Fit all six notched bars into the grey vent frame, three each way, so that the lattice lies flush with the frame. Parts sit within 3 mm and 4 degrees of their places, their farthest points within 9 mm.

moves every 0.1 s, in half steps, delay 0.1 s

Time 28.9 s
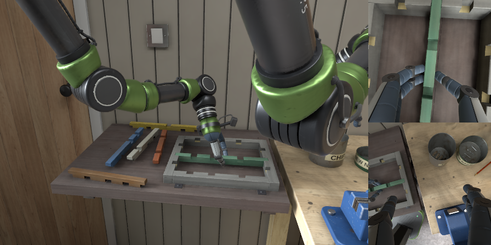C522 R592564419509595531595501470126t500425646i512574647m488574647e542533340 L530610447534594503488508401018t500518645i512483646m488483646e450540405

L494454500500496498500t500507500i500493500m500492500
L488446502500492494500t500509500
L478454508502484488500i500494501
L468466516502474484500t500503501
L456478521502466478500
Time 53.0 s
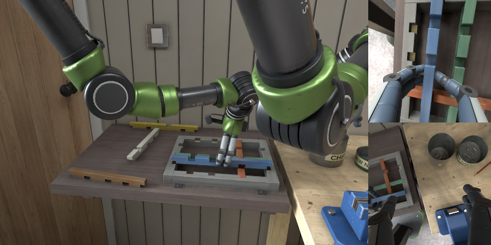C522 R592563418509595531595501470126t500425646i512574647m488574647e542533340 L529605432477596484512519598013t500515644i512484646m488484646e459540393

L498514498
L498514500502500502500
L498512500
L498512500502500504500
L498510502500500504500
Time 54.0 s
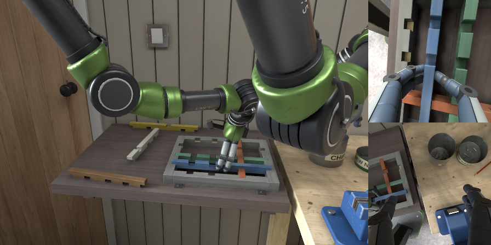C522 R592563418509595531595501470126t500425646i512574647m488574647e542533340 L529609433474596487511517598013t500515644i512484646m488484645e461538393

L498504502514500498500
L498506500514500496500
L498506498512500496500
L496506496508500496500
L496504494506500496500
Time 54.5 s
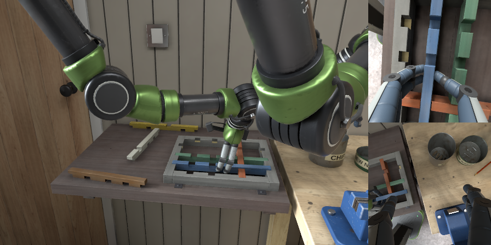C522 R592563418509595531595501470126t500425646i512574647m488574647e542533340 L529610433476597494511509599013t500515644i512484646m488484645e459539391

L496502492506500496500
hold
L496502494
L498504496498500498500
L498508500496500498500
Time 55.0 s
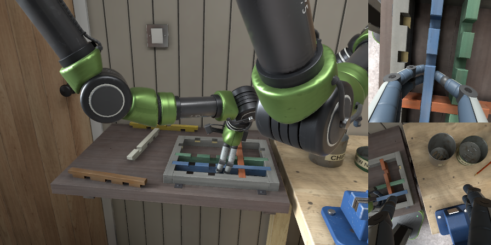C522 R592563419509595531595501470126t500425646i512574647m488574647e542533340 L529611433478597497511506599013t500515644i512485646m488485645e458540390

hold
hold
L498506500
hold
hold
Lt500489496i500510496m500510496
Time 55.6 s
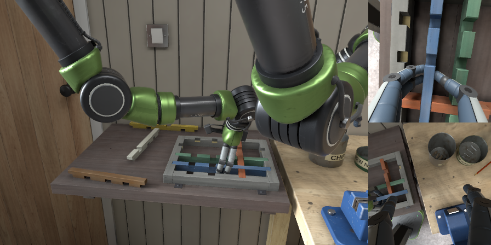C522 R592563418509595531595501470126t500425646i512574647m488574647e542532340 L529611433479598495512507599014t500515644i512484646m488484645e458540390

L496504500t500499500i500501500m500501500
Lt500502500i500499500m500499500
L496500498t500501500
L496488498t500502500i500499500m500499500
L496470500t500500499i500500499m500500499
L494452500500498496500t500507500i500494500m500493500
L488442504502496494500t500508501i500493501
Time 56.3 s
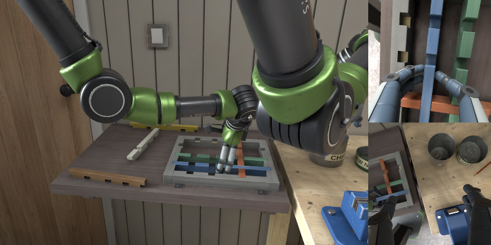C522 R592564419509595531595501470126t500425646i512574647m488574647e542533340 L529609433479598495511507599019t500518644i512482646m488482645e457541390

L474448512502488486500i500494501m500494501
L458462519504478480500
L442474527506470474500
L434482533506464470500i500499500
L426486535506462468500
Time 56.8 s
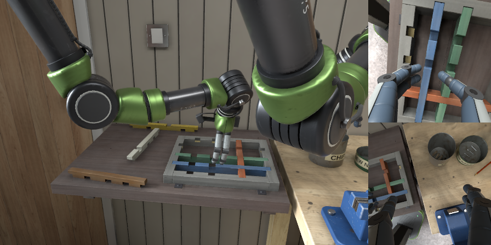C522 R592564418509595531595501470126t500425646i512574647m488574647e542533340 L523601436491599496501504600033t500526645i512476647m488476646e446545388

L423490537506460468500
L421490537508458468500
L421492539508458468500
L419492539508458470500
L417494539508456472500
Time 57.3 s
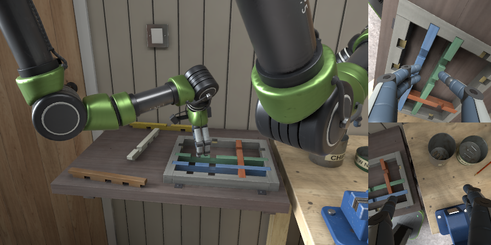C522 R592563418509595531595501470126t500425646i512574647m488574647e542533340 L509599444513599501474502597033t500526645i512475647m488475646e429549383

L417494539508456474500
L415494539508454476500
L413494541508454476500
L413494541508452478500
L413494543508452480500
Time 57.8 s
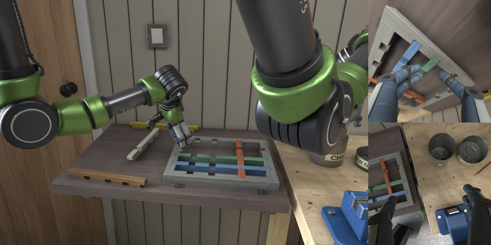C522 R592563419509595531595501470126t500425646i512574647m488574647e542532340 L494598452528595512447505585033t500526645i512475647m488475646e418550376

L411494543508450484500
L411494545506450486500
L409494545506448488500
L409496545504448492500
L411498545504448494500
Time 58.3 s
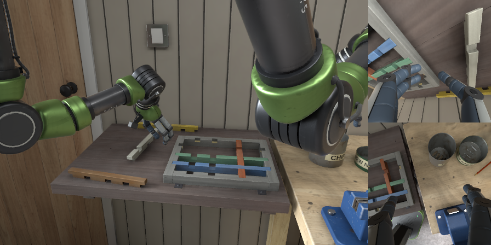C522 R592563419509595531595501470126t500425646i512574647m488574647e542532340 L477597461532591526423509563033t500526645i512475647m488475646e414549371

L417500541502450496500
L423502537500454498500
L436504531498462500500
L450506525498470502500
L466508518498480502500
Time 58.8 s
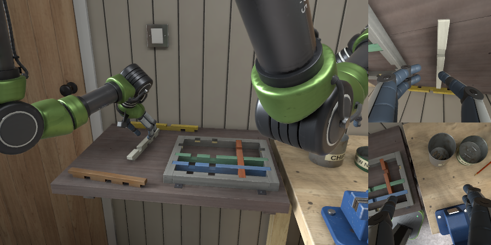C522 R592563419509595531595501470126t500425646i512574647m488574647e542532340 L462597469524590535408511537033t500526645i512475647m488475646e415549372

hold
L490504504
hold
hold
hold
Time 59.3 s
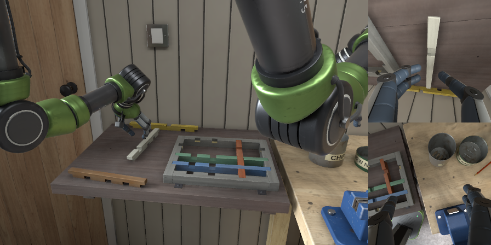C522 R592563419509595531595501470126t500425646i512574647m488574647e542532340 L458598471521591536405510530033t500526645i512475647m488475646e416549373

L502504504490500504500
L504510510482500510500
L506516516472500514500
L508520518466500516500
L508522516462500515500
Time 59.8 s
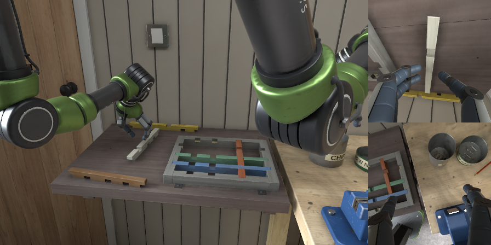C522 R592563419509595531595501470126t500425646i512574647m488574647e542532340 L459601473516596525405508529033t500526645i512475647m488475646e421550380

L506522514460500515500
L504522510462500515500
L502522506464500516500
L500530502474500512500
L500536500
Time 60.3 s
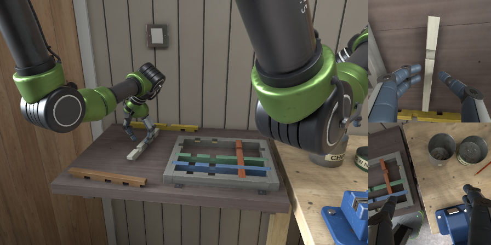C522 R592563419509595531595501470126t500425646i512574647m488574647e542533340 L460606474506600501404505527033t500526645i512475647m488475646e429547394

L500538498t500496499i500504499m500503499
L500534498t500497500i500503500m500502500
L498524498t500496499i500503499m500503499
L498516498t500488496i500509497m500509498
Lt500499500i500501500m500501500
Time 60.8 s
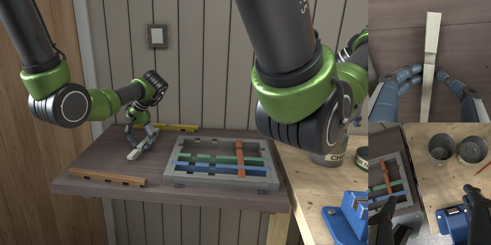C522 R592563419509595531595501470126t500425646i512574647m488574647e542533340 L460612474504600498404505527023t500520644i512480645m488479645e430547396

Lt500492498i500507499m500506499
Lt500492498i500507499m500506499
Li500508498m500507498
Lt500485494i500513496m500512496
Lt500482492i500515495m500515495
Lt500481491i500517494m500516494
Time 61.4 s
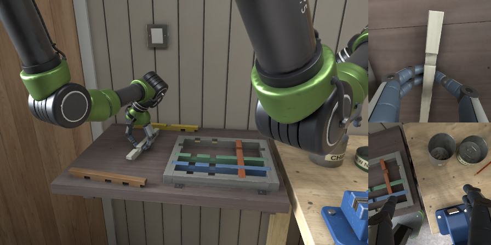C522 R592563419509595531595501470126t500425646i512574647m488574647e542533340 L460613474505600498404505527014t500515643i512484645m488483645e430547396

Lm500516494
Lt500481491
Lm500516494
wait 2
L500490498
L500478498
L500458500
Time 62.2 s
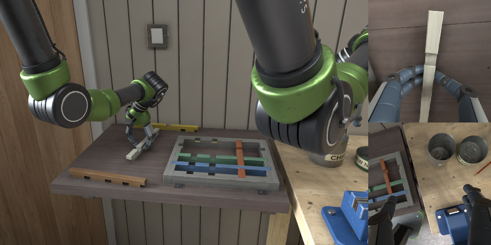C522 R592563419509595530595501470126t500425646i512574647m488574647e542533340 L460612474505600498404505527013t500514643i512484645m488484645e430547396

L500442500502500500500
L502432498508506502500
L506432494516512502500
L510440492524520504500
L514452490532526504500
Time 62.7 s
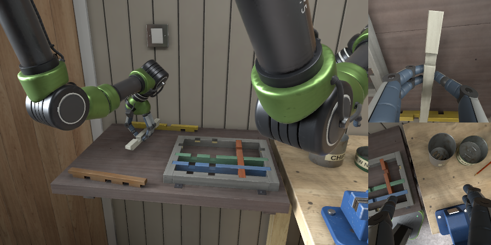C522 R592563419509595530595501470126t500425646i512574647m488574647e542533340 L461600474503600504405502532013t500514643i512484645m488484645e429548393

L516464490536532506500
L518474490538534507500
L518480490538536507500
L518484488536536508500
L518486488536538508500
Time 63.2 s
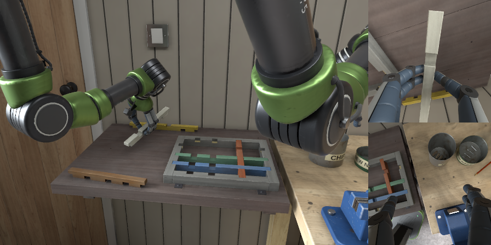C522 R592563419509595530595501470126t500425646i512574647m488574647e542533340 L464595473502596528415487551013t500514643i512484645m488483645e423549382

L518488488534538508500
L518490488532540508500
L518492488532540508500
L520492488532542508500
L520494488530542508500
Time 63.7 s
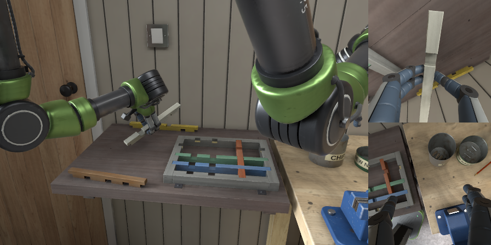C522 R592563419509595531595501470126t500425646i512574647m488574647e542532340 L468593472507588547432470567013t500514643i512484645m488483645e415549373

L520494488530542510500
L520496490528544510500
L520496490528544510500
L520496488526544510500t500482492i500518493
L520498488524544510500
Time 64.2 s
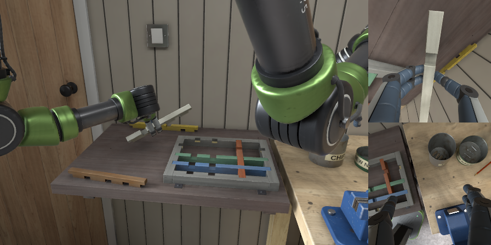C522 R592563419509595531595501470126t500425646i512574647m488574647e542532340 L473592470516579559456452576013t500514643i512484645m488483645e407548367

L522496488524546508500
L522498488522546510500
L524498488522548510500
L524498488520548510500
L524500488518548512500
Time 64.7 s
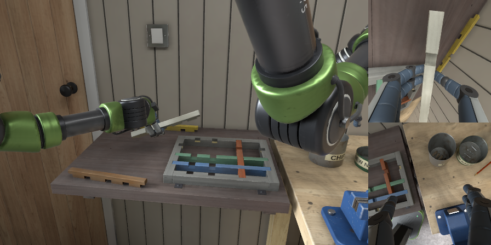C522 R592563419509595531595501470126t500425646i512574647m488574647e542532340 L478591469530571564484438577013t500514643i512484645m488484645e402547361

L526500488516548512500
L526498488514548514500
L528498488512548514500
L528498488512548516500
L528498488510548516500
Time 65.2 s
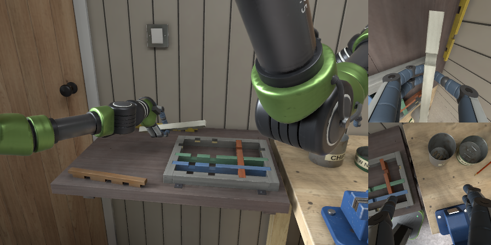C522 R592563419509595531595501470126t500425646i512574647m488574647e542532340 L484591467543569559514431571013t500514643i512484645m488484645e402546358

L528498488508548518500
L528498488506548520500
L528498490504548522500
L528498490502546524500
L528498490500546524500
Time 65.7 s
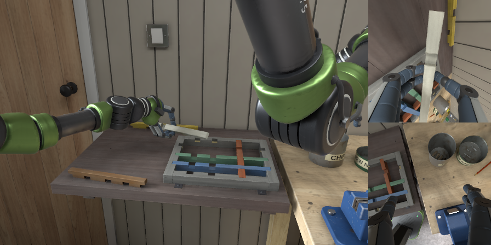C522 R592563419509595531595501470126t500425646i512574647m488574647e542532340 L490591465550573547545432558013t500514643i512484645m488484645e406547358

L526498490500544526500
L524500490498544528500
L526498492498542530500
L526500492498542530500
L526500492498540532500
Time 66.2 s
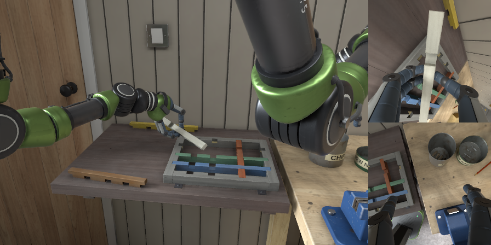C522 R592563419509595531595501470126t500425646i512574647m488574647e542532340 L495592463546583532571444542013t500514643i512484645m488484645e411548364

L524500492496540534500
L524500492496538534500
L526500492494538536500
L526502492494536536500
L526504492493534538500
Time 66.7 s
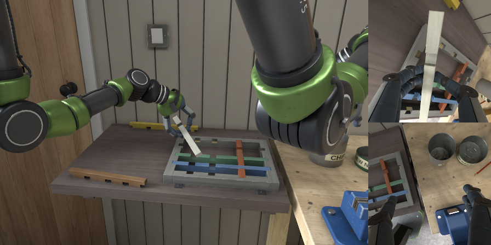C522 R592563419509595531595501470126t500425646i512574647m488574647e542532340 L500593461533593519591464522013t500514643i512484645m488484645e418550375

L524506492491532540500
L524508492491532540500
L524510492491530542500
L524514492489528542500
L524518492489526542500
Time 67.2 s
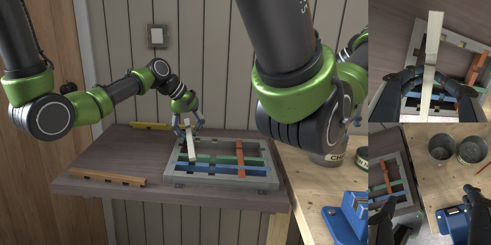C522 R592563419509595530595501470126t500425646i512574647m488574647e542533340 L505595460509599509600491503013t500514643i512484645m488484645e427549387

L522522492489524540500
L518526494492520536500
L514528494492516530500
L508530496494510522500
L504528496496506514500
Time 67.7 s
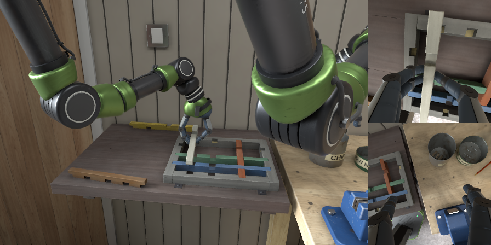C522 R592563419509595531595501470126t500425646i512574647m488574647e542533340 L508601459487599503599514490013t500514643i512484645m488484645e437546396

hold
L500510498
hold
hold
hold
hold
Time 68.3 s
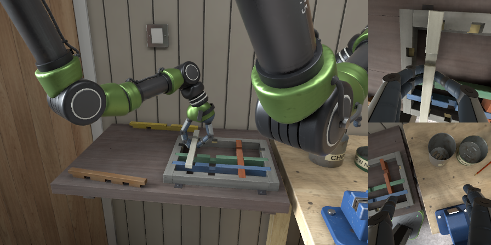C522 R592563419509595531595501470126t500425646i512574647m488574647e542533340 L508603459483599502598517489013t500514643i512484645m488484645e439545398

L500502498500500502500
L500508498
L502512498
L500514500
L500514500
L498514498
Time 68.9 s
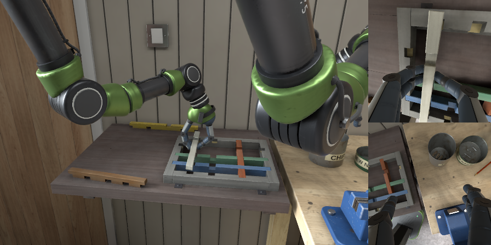C522 R592563419509595531595501470126t500425646i512574647m488574647e542533340 L509605459482598502598518489013t500514643i512484645m488484645e440545398

L498514498
L498514498502500500500
L498512498504500500500
L500508498506500500500
L502506498
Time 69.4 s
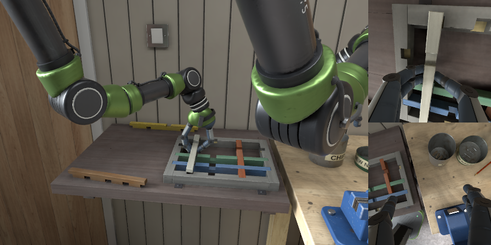C522 R592563419509595531595501470126t500425646i512574647m488574647e542533340 L509608459482598503598518489013t500514643i512484646m488484645e439545397

L504502498504500498500
L504502498502500496500
L504502498500500494500
L502502498500500490500
L500504498498500488500t500483493i500519491m500517493
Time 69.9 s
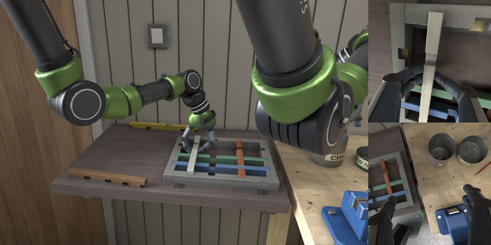C522 R592563419509595531595501470126t500425646i512574647m488574647e542533340 L509609459484599505598516489013t500514643i512484646m488483645e439545397

L498506498498500486500
L498506500498500486500
L496506500496500490500
L494506500496500492500
L494504500
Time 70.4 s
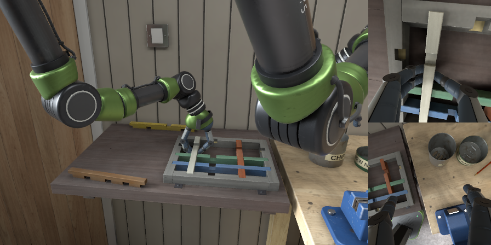C522 R592563419509595531595501470126t500425646i512574647m488574647e542533340 L509610459492600503599508489013t500514643i512484646m488484645e436546396

L492502500498500496500
L492502500
L494504500498502500500
L500506498498500502500
L502508498498500504500t500481491i500517493m500515494
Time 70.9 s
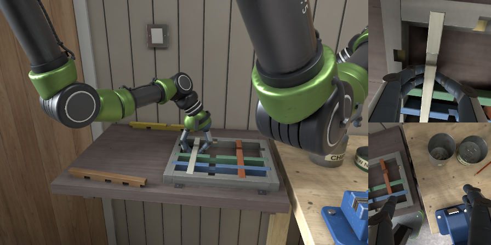C522 R592563418509595531595501470126t500425646i512574647m488574647e542533340 L509611459494600502599506488013t500515644i512485645m488485645e436546396

hold
hold
hold
hold
Lt500490496i500510496m500509497
L498502498t500499500i500501500m500501500
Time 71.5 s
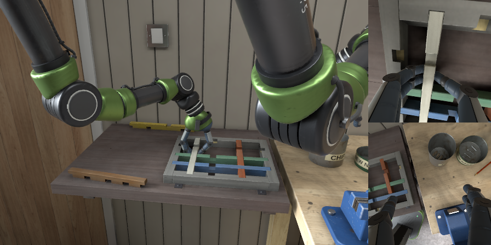C522 R592563418509595531595501470126t500425646i512574647m488574647e542532340 L509611459493600501599508488015t500515643i512483646m488483646e437546397

Lt500501500i500499500m500499500
L498498498
L498488498t500502500i500499500m500499500
L498470498t500501500i500501500m500500499
L498448500500500498500t500506500i500494500m500495500
L496434502500498494500t500507501m500494500
L490436510504494484500t500507501m500495501
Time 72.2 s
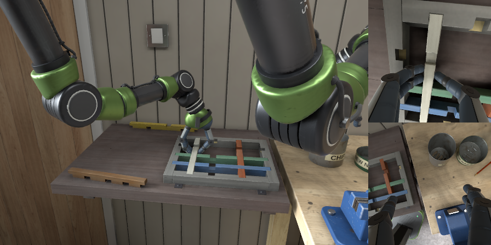C522 R592563419509595531595501470126t500425646i512574647m488574647e542533340 L509607459493600501599507488023t500520644i512480646m488479645e436546396

L484448518508492474500t500504502i500497501m500497501
L476462524512486464500t500503501
L474472528517484458500
L470480532519480456500
L468484534519476456500
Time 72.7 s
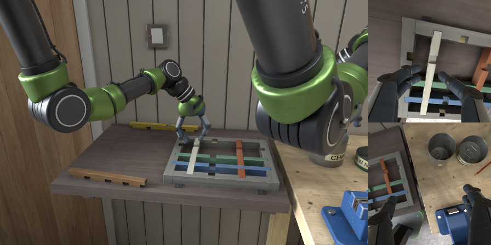C522 R592563419509595531595501470126t500425646i512574647m488574647e542533340 L506598463512599508599488496033t500526645i512475647m488475646e428548389

L468486536519474458500
L468488536521470460500
L468490536521468462500
L467492538521466462500
L467492540520464464500
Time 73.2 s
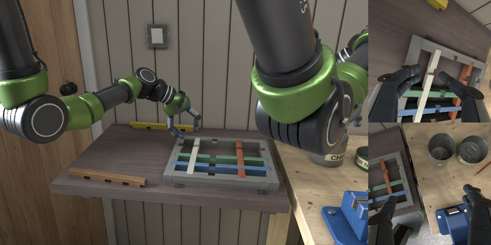C522 R592563419509595531595501470126t500425646i512574647m488574647e542532340 L501596470535590525592461510034t500526645i512475647m488475646e420550379

L467494540520462468500
L465494542520458472500
L465494542518456474500
L463494544516454476500
L463494544516452480500
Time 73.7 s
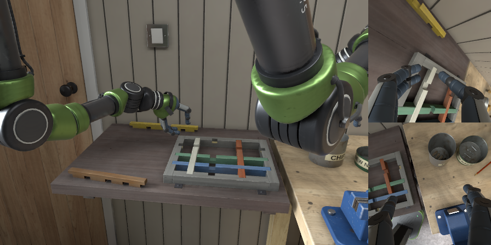C522 R592563419509595531595501470126t500425646i512574647m488574647e542532340 L495594479544577546577441526034t500526645i512475647m488475646e417549373

L463496546514450484500
L463496546510448488500
L463496548506448492500
L465494548504448494500
L467492544500452498500
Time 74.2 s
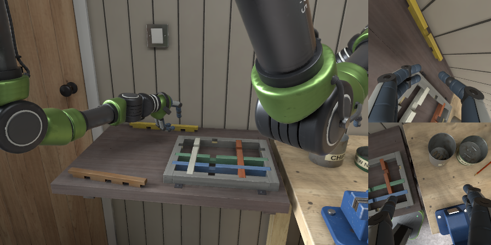C522 R592563419509595531595501470126t500425646i512574647m488574647e542532340 L488593489532569565559432544034t500526645i512475647m488475646e416549373

L471494540498456500500
L474496536494458502500
L473496540488458504500
L471496542484456506500
L469496546478454506500
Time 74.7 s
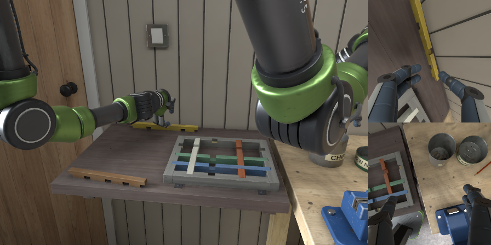C522 R592563419509595531595501470126t500425646i512574647m488574647e542532340 L482592497512571569543434561034t500526645i512475647m488475646e420550379

L469500546474454508500
L471502546470456508500
L471504542466460508500
L473508540466464508500
L476510534466470508500
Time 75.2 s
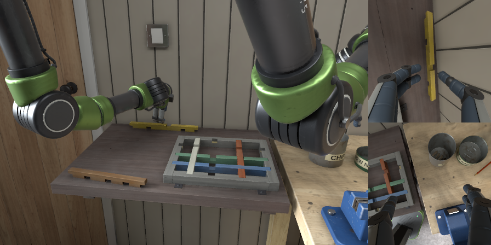C522 R592563419509595531595501470126t500425646i512574647m488574647e542533340 L476593506490583555525449582034t500526645i512475647m488475646e429548392

L482516528470478506500
L486518520476484506500
L490518512
L494514506492494502500
hold
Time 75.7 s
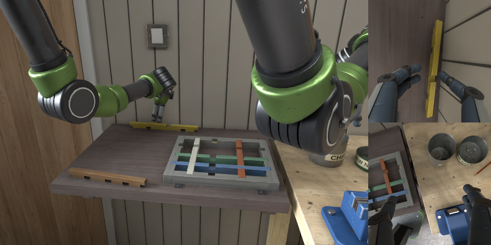C522 R592563419509595530595501470126t500425646i512574647m488574647e542533340 L473597511480590538515464592034t500526645i512475647m488475646e434545401

hold
hold
L498498498
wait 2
L506512518496504494500
L514528536490508486500
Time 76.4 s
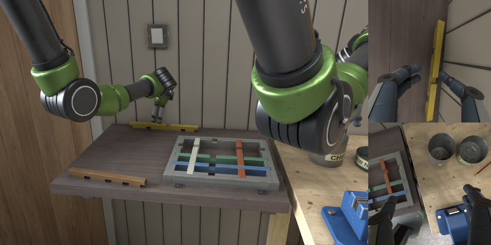C522 R592563419509595531595501470126t500425646i512574647m488574647e542533340 L473598511480591537514465593034t500526645i512475647m488475646e435545402

L517546546484510480500
L515554540482512476500
L510550526
L504542512494506488500
L500530502
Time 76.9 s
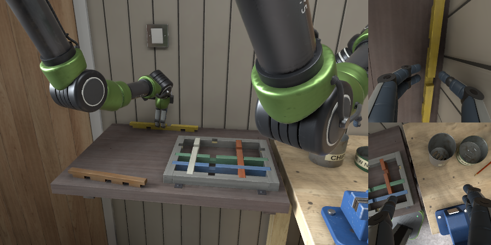C522 R592564419509595530595501470126t500425646i512574647m488574647e542533340 L476607518493595529516472595034t500526645i512475647m488475646e436542410

L498518498498502498500
L498506490490498508500
L498498482480496520500
L498492476474494528500
L498490472470494532500
